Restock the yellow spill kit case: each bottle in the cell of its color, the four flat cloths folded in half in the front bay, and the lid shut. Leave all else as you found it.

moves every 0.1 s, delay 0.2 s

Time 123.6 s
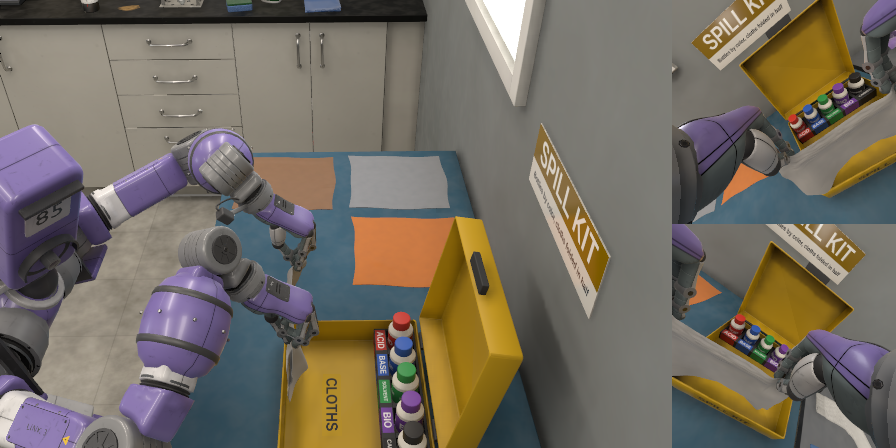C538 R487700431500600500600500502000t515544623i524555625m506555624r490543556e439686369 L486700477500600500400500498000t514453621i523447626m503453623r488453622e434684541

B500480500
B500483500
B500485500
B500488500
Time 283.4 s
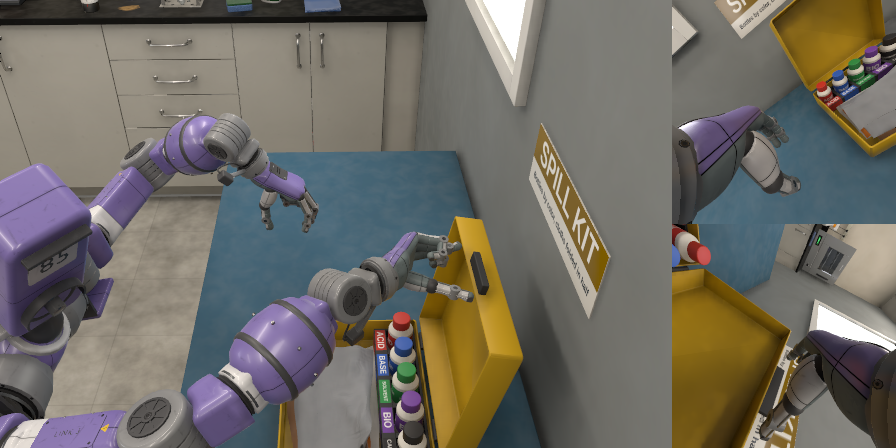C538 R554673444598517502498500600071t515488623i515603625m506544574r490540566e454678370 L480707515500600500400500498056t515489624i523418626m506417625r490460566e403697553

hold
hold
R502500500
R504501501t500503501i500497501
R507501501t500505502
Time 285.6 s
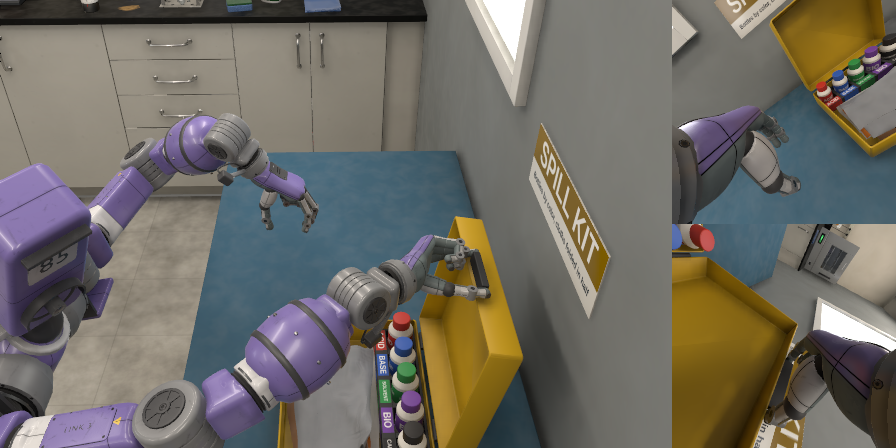C538 R560675444598517502498501600052t515502624i515593625m506544574r490540566e456681377 L480707515500600500400500498056t515489624i523418626m506417625r490460566e403697553

Rt501526499m500500497r500500497
Rm500500497r500500497
Rm500500497r500500497
hold
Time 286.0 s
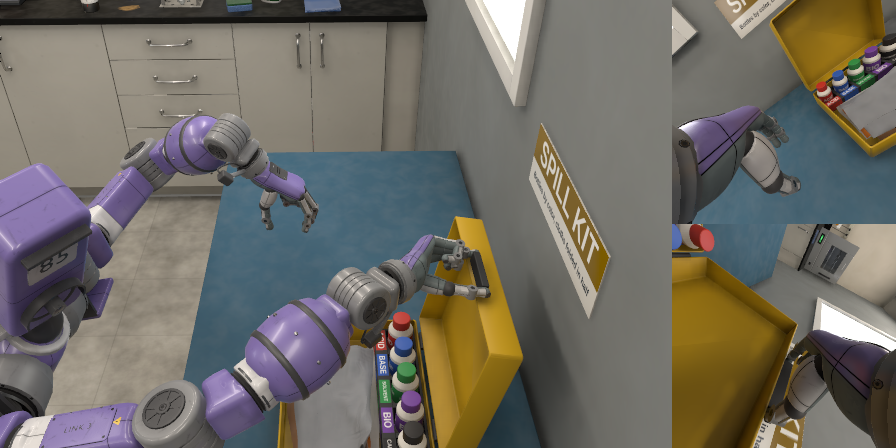C538 R560675444598517502498501600050t515503624i515591626m506544570r490540562e456681377 L480707515500600500400500498056t515489624i523418626m506417625r490460566e403697553

Rm500500497r500501497
hold
Rm500500497
R497499500500500501500r500501499
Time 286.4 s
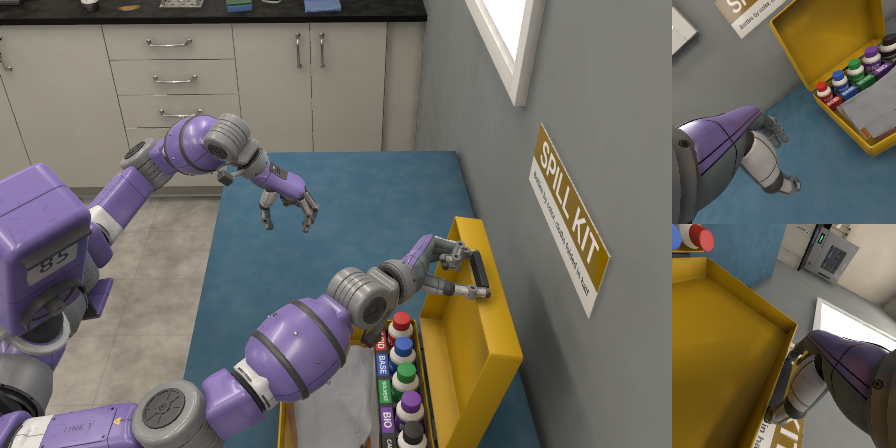C538 R560675444598517502498500600050t515502624i515591626m506544567r490541558e456681377 L480707515500600500400500498056t515489624i523418626m506417625r490460566e403697553

R493498500501500501500
R488497500501500502500m500501498r500501499
R484497500500500502500
R481496500500500502500
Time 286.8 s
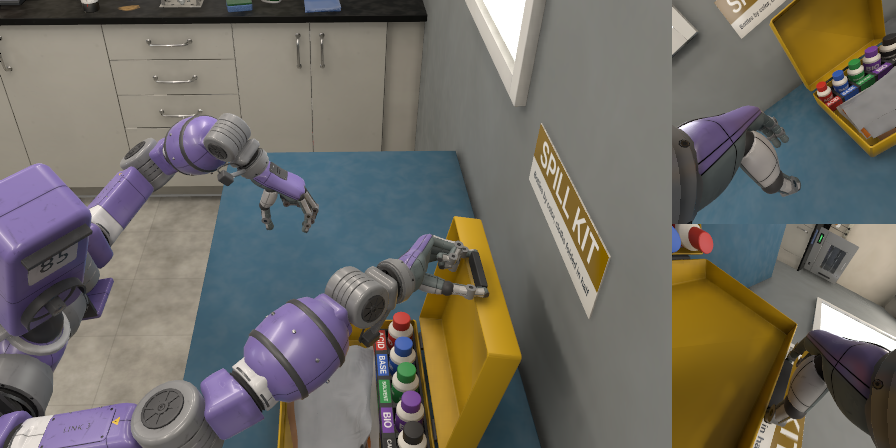C538 R559674444598518502498500600050t515502624i515591626m506544564r490542557e455681376 L480707515500600500400500498056t515489624i523418626m506417625r490460566e403697553

R478497500500500503500e491484483
R477498500500500503500e491485484
R476498500500500503500e491487484
R477499500500499503500e493493485
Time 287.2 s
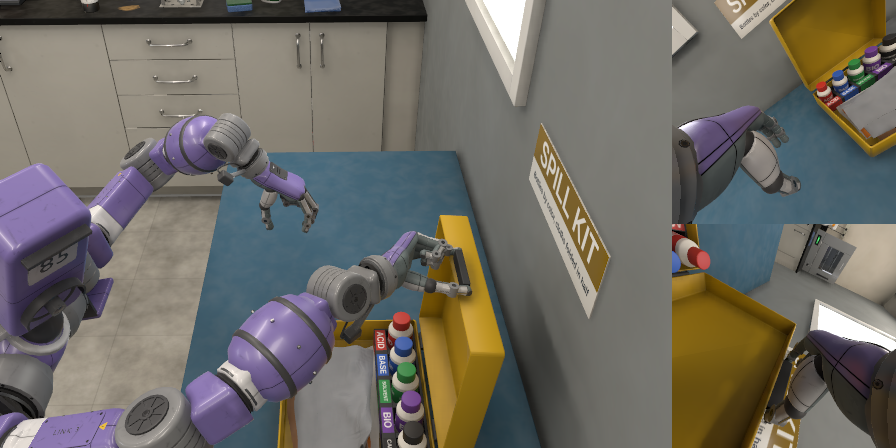C538 R551673444598521502498500600051t515502624i516591626m506545562r490542556e453676369 L480707515500600500400500498056t515489624i523418626m506417625r490460566e403697553

R477500500500499503500e495498485
R477501500500500503500e496500486
R477501500500500503500
R477502500500500503500e496501487
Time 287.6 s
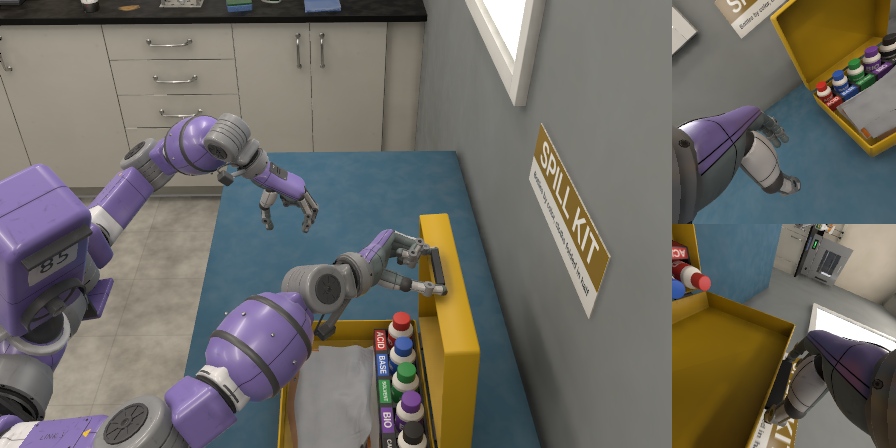C538 R542673443597524502498499600051t515502624i515591626m506545562r490542556e450672363 L480708515500600500400500498056t515489624i523418626m506417625r490460566e403697553

R477503500499500503500e498505488
R478504500499500503500
R478505500500500504500
R478505500
